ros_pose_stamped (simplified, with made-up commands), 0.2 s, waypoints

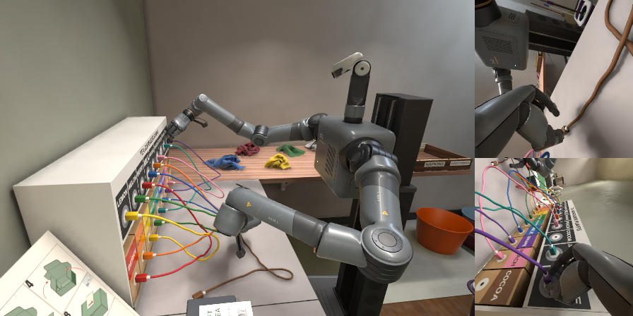R 788 -248 258, 68 10 -73, 5 98 18, 3, tips 17 33 123, 25 61 125, 6 45 63, -14 43 56. L 450 175 54, 28 -63 -72, 85 52 -12, 13, tips 16 -26 123, 25 -67 125, 6 -44 74, -13 -40 66. Base. Camera 481 912 567, -2 -94 -33, -100 1 1
right_pose: {position: {x: 0.7881, y: -0.2475, z: 0.2576}, orientation: {x: 0.059, y: 0.928, z: 0.076, w: 0.359}}
right_gripper: {position: 0.0035}
right_thumb: {thumb_x: 0.0166, thumb_y: 0.0332, thumb_z: 0.1233}
right_index: {index_x: 0.0248, index_y: 0.0611, index_z: 0.1248}
right_middle: {middle_x: 0.0056, middle_y: 0.0452, middle_z: 0.0631}
right_ring: {ring_x: -0.0135, ring_y: 0.0425, ring_z: 0.0562}
left_pose: {position: {x: 0.4497, y: 0.1753, z: 0.0536}, orientation: {x: 0.434, y: 0.821, z: -0.229, w: 0.292}}
left_gripper: {position: 0.0129}
left_thumb: {thumb_x: 0.0164, thumb_y: -0.0258, thumb_z: 0.1232}
left_index: {index_x: 0.0253, index_y: -0.0667, index_z: 0.1252}
left_middle: {middle_x: 0.0056, middle_y: -0.0439, middle_z: 0.0745}
left_ring: {ring_x: -0.0131, ring_y: -0.0399, ring_z: 0.0664}
base: {forward: 0.0000, left: 0.0000, turn_left: 0.000}

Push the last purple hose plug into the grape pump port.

right_pose: {position: {x: 0.7856, y: -0.2474, z: 0.2587}, orientation: {x: 0.058, y: 0.929, z: 0.075, w: 0.359}}
right_gripper: {position: 0.0051}
right_thumb: {thumb_x: 0.0172, thumb_y: 0.0318, thumb_z: 0.1233}
right_index: {index_x: 0.0248, index_y: 0.0626, index_z: 0.1249}
right_ring: {ring_x: -0.0134, ring_y: 0.0421, ring_z: 0.0565}
left_pose: {position: {x: 0.4405, y: 0.2213, z: 0.0704}, orientation: {x: 0.409, y: 0.838, z: -0.166, w: 0.321}}
left_gripper: {position: 0.0126}
left_thumb: {thumb_x: 0.0165, thumb_y: -0.0259, thumb_z: 0.1232}
left_index: {index_x: 0.0251, index_y: -0.0667, index_z: 0.1252}
left_middle: {middle_x: 0.0056, middle_y: -0.0439, middle_z: 0.0746}
left_ring: {ring_x: -0.0133, ring_y: -0.0400, ring_z: 0.0657}
